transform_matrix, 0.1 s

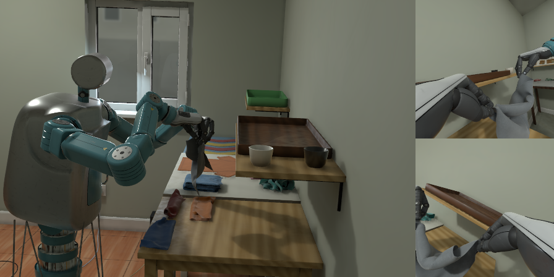R 521 -73 347, 33 37 -87, 92 6 38, 0, tips 14 43 126, 20 51 126, 4 47 126. L 527 132 306, 5 -77 -64, -79 36 -50, 0, tips 14 -36 125, 22 -47 125, 5 -46 124. Base. Camera 614 -1772 710, -4 98 -21, 100 4 4
right matrix: -0.195 0.924 0.330 0.521 0.928 0.065 0.367 -0.073 0.318 0.377 -0.870 0.347; gripper: 0.000; thumb: 0.014 0.043 0.126; index: 0.020 0.051 0.126; middle: 0.004 0.047 0.126
left matrix: -0.615 -0.787 0.048 0.527 -0.526 0.364 -0.769 0.132 0.588 -0.498 -0.637 0.306; gripper: 0.000; thumb: 0.014 -0.036 0.125; index: 0.022 -0.047 0.125; middle: 0.005 -0.046 0.124
base: 0.000 0.000 0.000

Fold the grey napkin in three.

right matrix: -0.178 0.902 0.393 0.522 0.960 0.070 0.273 -0.076 0.219 0.426 -0.878 0.360; thumb: 0.017 0.067 0.116; index: 0.019 0.034 0.119; middle: 0.005 0.041 0.122
left matrix: -0.543 -0.837 0.067 0.527 -0.557 0.299 -0.775 0.127 0.629 -0.458 -0.628 0.285; thumb: 0.018 -0.062 0.115; index: 0.019 -0.033 0.118; middle: 0.005 -0.041 0.121
